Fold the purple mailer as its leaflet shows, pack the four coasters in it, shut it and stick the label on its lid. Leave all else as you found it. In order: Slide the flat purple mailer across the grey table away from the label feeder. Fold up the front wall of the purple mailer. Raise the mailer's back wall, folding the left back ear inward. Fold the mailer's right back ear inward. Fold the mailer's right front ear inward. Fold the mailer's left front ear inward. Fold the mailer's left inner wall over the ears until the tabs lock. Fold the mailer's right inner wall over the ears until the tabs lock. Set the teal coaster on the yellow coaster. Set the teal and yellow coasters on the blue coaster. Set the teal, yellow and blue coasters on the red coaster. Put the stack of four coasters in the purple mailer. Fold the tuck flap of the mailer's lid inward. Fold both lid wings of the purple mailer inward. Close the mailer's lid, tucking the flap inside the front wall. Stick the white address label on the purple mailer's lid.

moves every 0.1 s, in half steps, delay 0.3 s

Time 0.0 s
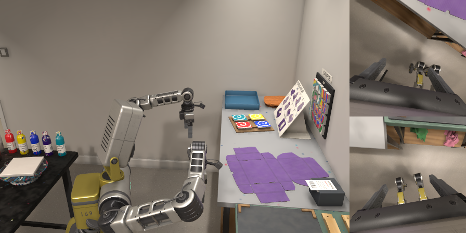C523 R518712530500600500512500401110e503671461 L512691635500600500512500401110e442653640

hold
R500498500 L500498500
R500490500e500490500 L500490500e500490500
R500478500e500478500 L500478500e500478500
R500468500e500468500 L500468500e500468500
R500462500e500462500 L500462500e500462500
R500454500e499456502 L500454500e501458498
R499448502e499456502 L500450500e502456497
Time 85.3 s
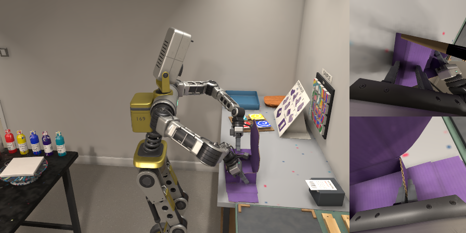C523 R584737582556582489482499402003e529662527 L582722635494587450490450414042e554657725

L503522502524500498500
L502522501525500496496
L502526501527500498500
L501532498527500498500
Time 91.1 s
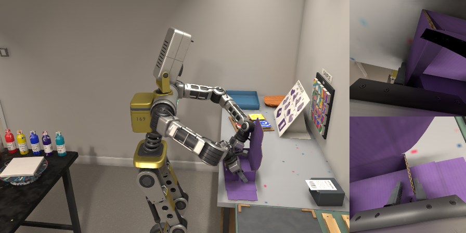C523 R582735587556583495492499400030e529660528 L570737643456590505488500401012e561661699

R479472425508498537500
R480506404512498551500
R482530401514498555500
R482542413514498550500
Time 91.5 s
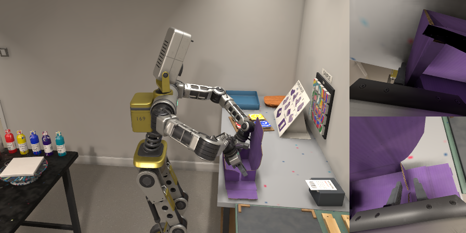C523 R579722580547588497493500400040e521650519 L570736643456590505488500401012e561661699

R485548431511498539500
R490546450507498527500
R495530474503498518500
R499514490
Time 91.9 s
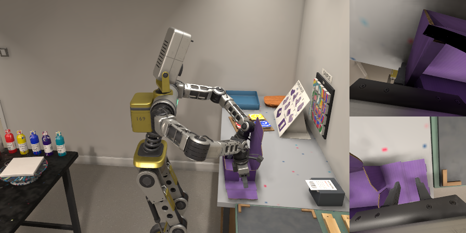C523 R575729560512599507493508401040e515649516 L570736643456590505488500401012e561661699

R500506496
R501504498499500502500
hold
hold
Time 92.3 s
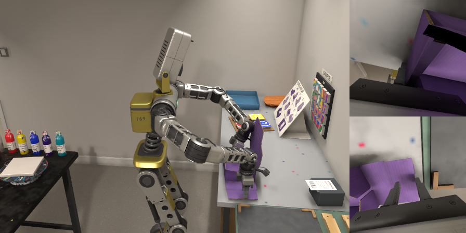C523 R574734554501600510493510401040e516651516 L570737643456590505489500401012e561661699

hold
hold
hold
hold
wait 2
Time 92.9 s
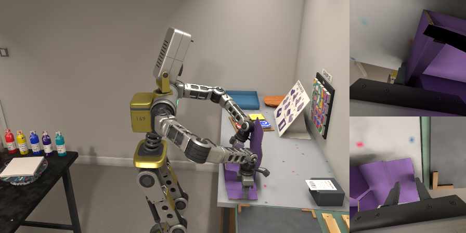C523 R574734554500600509493509401040e516651516 L570737643456590505489500401012e561661699

R494514494503502499500 L492520502
R487528487503504499500 L490520497
R489528491
R498520499500502500500 L490520501
R505512508e507500504
R503506514e509498505
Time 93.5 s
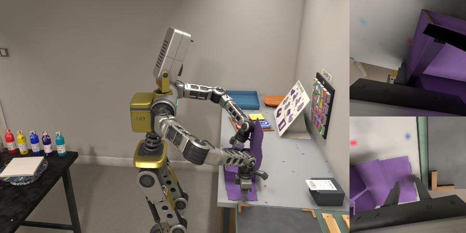C523 R572738553501599511491511401040e514653515 L570737643456590505489500401012e561661698

R505506519e509500505
R504506521e509502505
R504498516e503500502
R502488513e503492499
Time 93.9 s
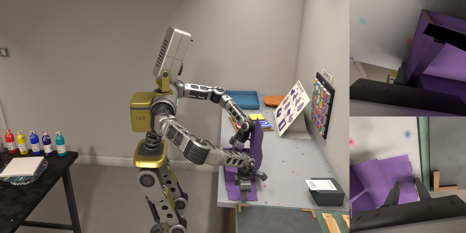C523 R572739554501600509490510401041e516652516 L570737643456590505489500401012e561661698

R503478514507500500500e498490496 Le498520487
R504472516 L490520501
R504468521507498500500
R505468526510498499500
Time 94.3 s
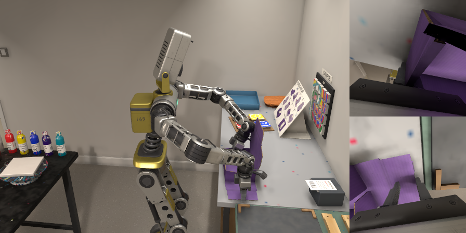C523 R572736555501600510490510401041e516651516 L570737643456590505490500401012e561661698

R506468529512500500500
R506470534513500498500
R506474536515498498500
R507480539517498499500
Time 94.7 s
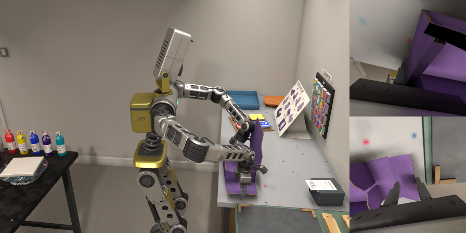C523 R572729558501599513490513401041e514649515 L570737643456590505490500401012e561661698

R507494539520498498500
R506508534522500499475
R505528515
R502546497504498500461
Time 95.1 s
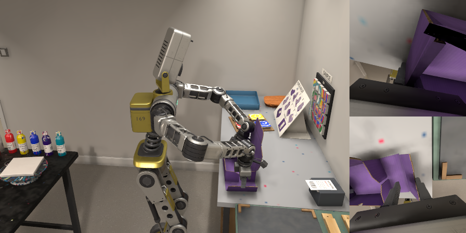C523 R573723563503597523490523403041e513648515 L570737643456590505490500401012e561661698

R501550494
R499548497498500503500
R501536505489502503500
R502524513480500502500
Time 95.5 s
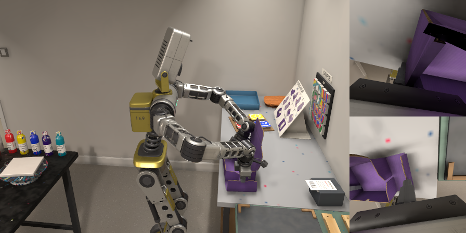C523 R573723564503596528491528404000e512649514 L570737643456590505490500401012e561661697

R502506520473500502500
R504488525470500503500e546476528 Le497518489
R504468533473500502500
R507456539476500502500
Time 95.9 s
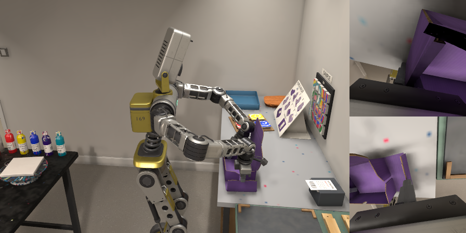C523 R573722566501599515491516402000e517648517 L570737643456590505490500401012e561661698

R507460546480500502500
R508468549485500502500
R507478546490500501500
R507486544495500501500
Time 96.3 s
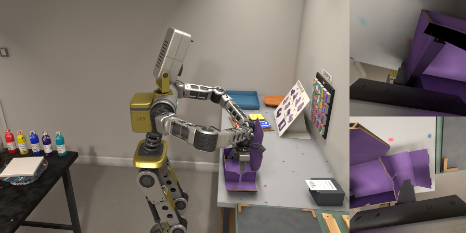C523 R574714575500600497491497400000e527642524 L570737643456590505490500401012e561661698

R506492534497500501500
R505498519500500500500
R503504490507500500500
R500510465513500498530
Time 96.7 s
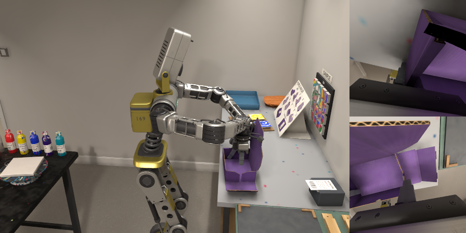C523 R574710584499600491491491401000e534639531 L570737643456590504490500401012e561660698

R497512447520500498500e444510446
R496510437524500498538e433508444
R496498425529500499500
R495488415530500497500
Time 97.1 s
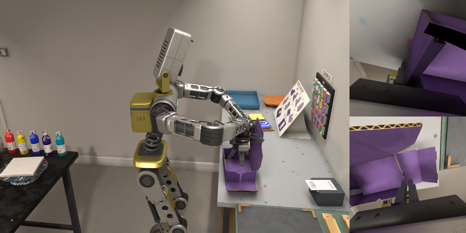C523 R574711578501600500490500400030e528641525 L570737643456590504490500401012e561660698

R493498405530500497500
R493518405529500499500
R496540425529500499500
R499556451530498497500
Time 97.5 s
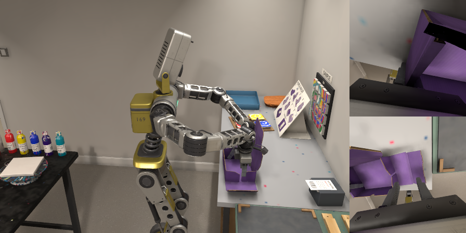C523 R572710560503597522491523403045e509645513 L570737643456590504490500401012e561661698

R501558479528500496500
R503552499523500497500e503516502
R504536505514500499500
R502518504
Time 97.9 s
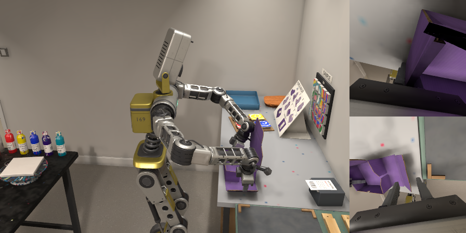C523 R571720548505590544491544411045e501650510 L570737643456590504490500401012e561661698

R502508501502500501500
hold
hold
R502502501
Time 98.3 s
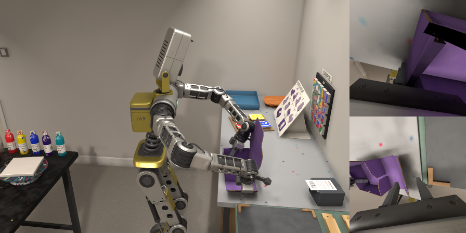C523 R571725549505586550491550414045e502651510 L570737643456590504490500401012e561660698

hold
hold
R509506524524498498500 L491520504
R514512548541498497500 L490520506
R513526549
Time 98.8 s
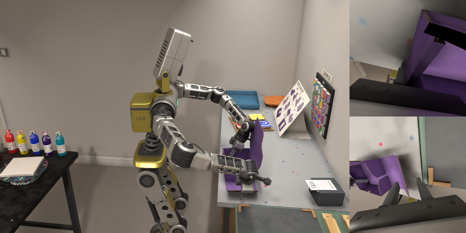C523 R571725549505586550491550414045e502652510 L570737643456590504490500401012e561660698

R508534542500500500486
R504530533490500501500
R504522521490500501478
R504512509
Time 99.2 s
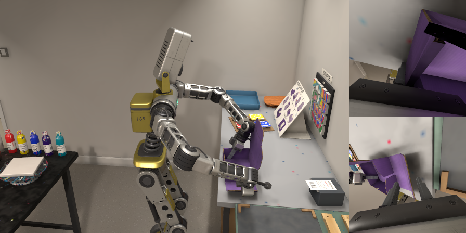C523 R573729558506576565493565424039e506656512 L570737643456590504490500401012e561660698

R504506505
hold
hold
hold
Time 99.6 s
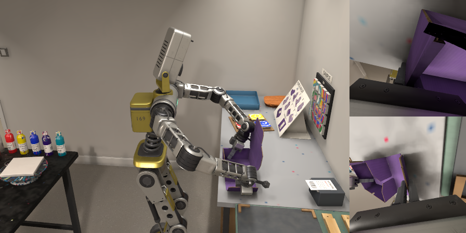C523 R573732562505580560493561421007e508657513 L570737643456590504490500401012e561660698

R503502499500500500497
hold
hold
hold
R502496501495500501500
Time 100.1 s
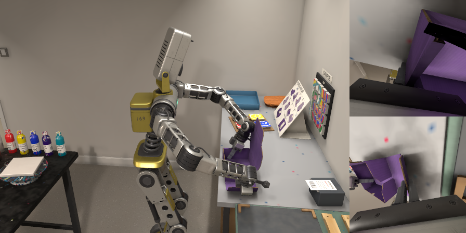C523 R573732562505580560493561421002e508657513 L570737643456590504490500401012e561660698

R502490504486500501500
R502482508475500504500e509472501
R503472514463500504500e520462505
R503464523456500504500e531460511
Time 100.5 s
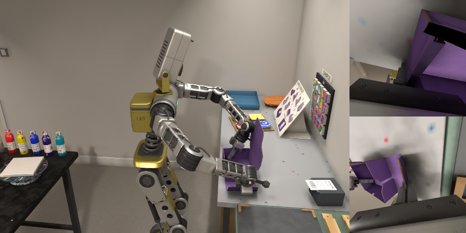C523 R573732562505582558493558419003e508655513 L570737643456590504490500401012e561660698

R503458530453500505500e546458520
R505458538455500506500e560456536
R508460545459498506500 L491520504
R508464549465498505500
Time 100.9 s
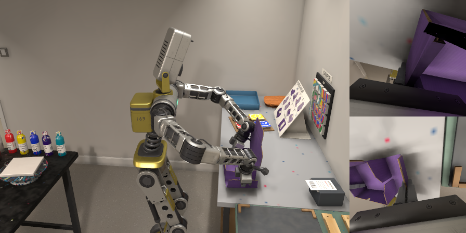C523 R574725565503595530491531405003e515646516 L570737643456590504489500401012e561660698

R507468555470500503500
R507478555477500503500
R507486551485500502500
R506494541490500501500
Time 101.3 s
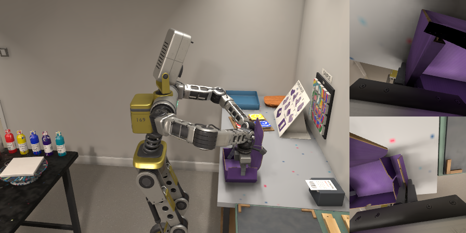C523 R575716574500600499491499400003e529638527 L570737643456590504490500401012e561661698

R504498528
R503502507
R500506481504498500500
R497508461510498499528
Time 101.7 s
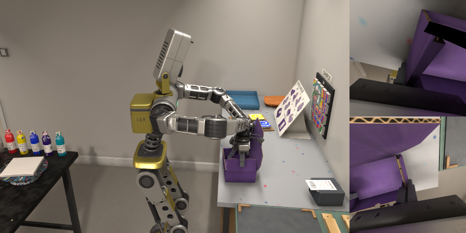C523 R575713584499599487490487401003e537636536 L570737643456590504489500401012e561661698

R498506452514500499500
R498494441524500498527e436508436
R496476425534500497500e410506425
R492478407539500497500
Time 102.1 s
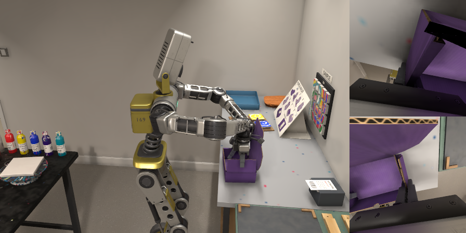C523 R575714579500600492491492401030e531638528 L570737643456590505489500401012e561661698

R493498398539500497500
R494522408539500497500
R495544430539500497500
R498556460534500497500
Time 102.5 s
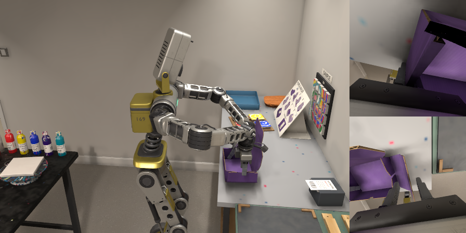C523 R573710561502598518491518402044e510642513 L570737643456590505489500401012e561661698

R503560488527500498500
R505548503518500497500
R503526507510498499500
R501510503
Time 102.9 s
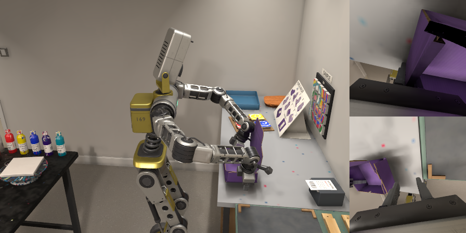C523 R572719548504590544491544411044e503649510 L570737643456590505489500401012e561661698

R502506501500500500500
hold
hold
hold
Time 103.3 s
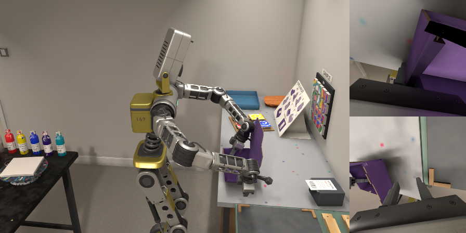C523 R572724549504586550492550414044e504651511 L570737643456590505489500401012e561661698

R505524531507500500500e513506505
R507544562514500499500e528516512
R508536568514500499500e528514512
R507512558512500500500
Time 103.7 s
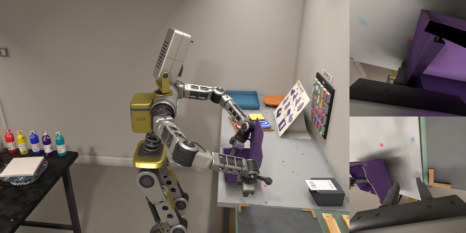C523 R572726552505585552492552415044e505651511 L570737643456590505489500401012e561661698

R507490551512500500500
R506476548513500498500
R506470548513500498500
R505470550510500499500
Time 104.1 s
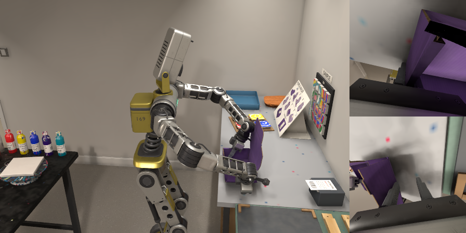C523 R574730565505580560492560421044e509653513 L570737643456590505489500401012e561661698

R507472551
R508478549
R508488545497500501500
R506496541492500502500
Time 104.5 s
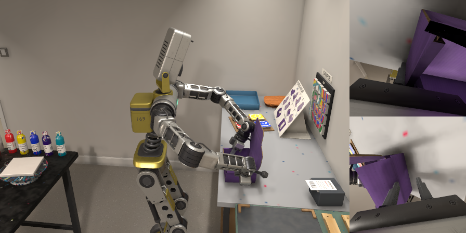C523 R574723576506575565493566425044e511653514 L570737643456590505489500401012e561661698

R505500538485500502500e530480516
R506502534480500502500e537476520
R505506524480500502500e534474518
R503510514482500503497e527482516
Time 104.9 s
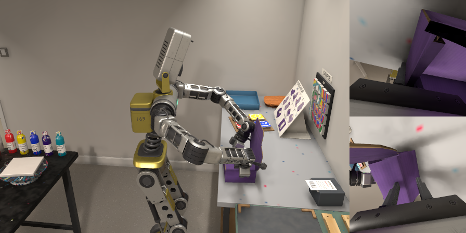C523 R575721585506580560493561421044e516650516 L570737643456590505489500401012e561660698

R502512504482500503500
R502516497480500502500
R502520497480500502500
R502522497482500503494
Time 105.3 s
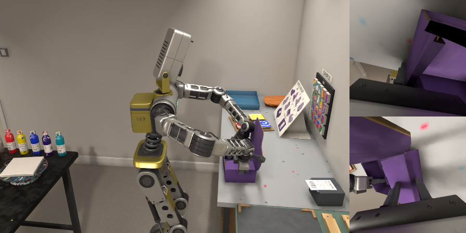C523 R576722588505587548492549413041e522646520 L570737643456590505489500401012e561661698

R502524497477500503500
R502524497473500502497
R503528499472500504500
R503532499472500504500
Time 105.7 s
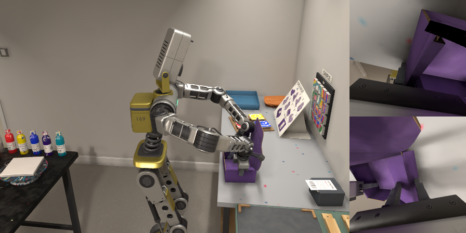C523 R576725588504594535491535407036e527643524 L570737643456590505489500401012e561661698

R503536499473500502500
R503534502475500504500
R502522501483500501500
hold
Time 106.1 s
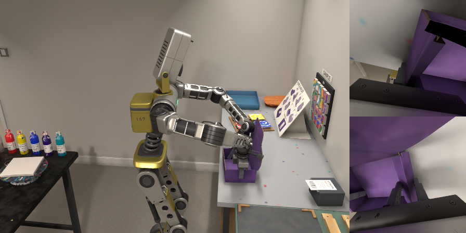C523 R576731588502599515491515402033e535642532 L570737643456590505489500401012e561661698

hold
R491506499497498512500
R483508501494498522500
R477508503494500526500e518502525
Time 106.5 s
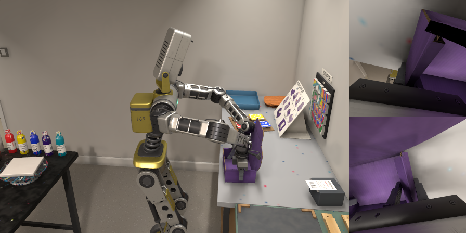C523 R576734588502600507491507401033e538642535 L570737643456590505489500401012e561661698

R476506502494500529500
R469506500496498537500
R460506502501498545500
R457504502505500547500
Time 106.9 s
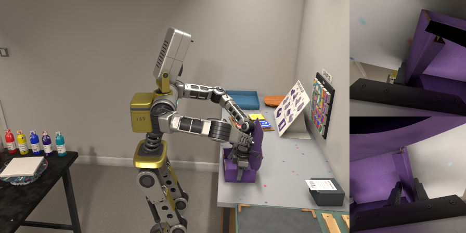C523 R572734589485599503490502400033e541642540 L570737643456590505489500401012e561661698

R462504501505500543500
R476504497502498527500
R488506493502498513493
R493508489
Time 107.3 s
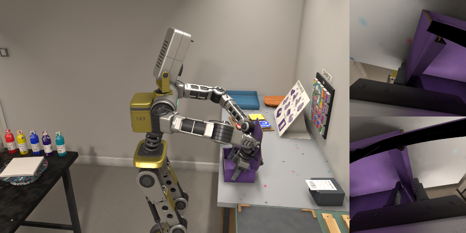C523 R565734590456590505490500400033e544649544 L570737643456590505489500401013e561660698

R495508485500500504490
R496510484
R495508488500500504490
R495510488
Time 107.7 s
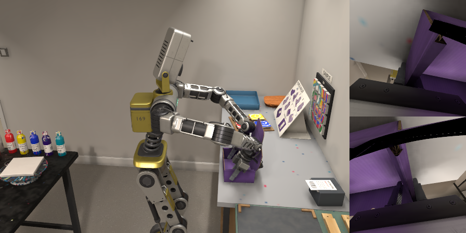C523 R563734589452588505491501400021e544650544 L570737643456590505488500401012e561661698

R496510495500500504494
R496516495
R496524495
R497532498
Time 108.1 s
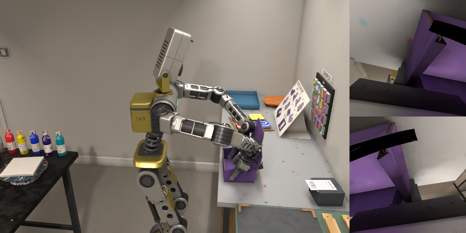C523 R563735588453588505491501400012e543650543 L570737643456590505489500401012e561661698

R497538498
R497540498500500504496
R494540499500500507508
R494540499500498507490
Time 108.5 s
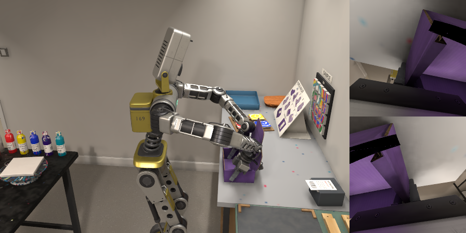C523 R563736587454589505491501400010e543650543 L570737643456590505489500401012e561661697

R494536499501500510500
hold
R491528499e509516517
R491524499502500513510e506512513
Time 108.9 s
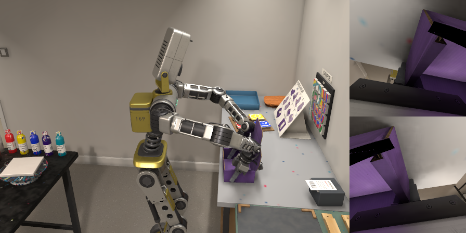C523 R564737587456590504491500400009e543651543 L570737643456590505489500401012e561661697

R491518499502500513503
hold
hold
hold
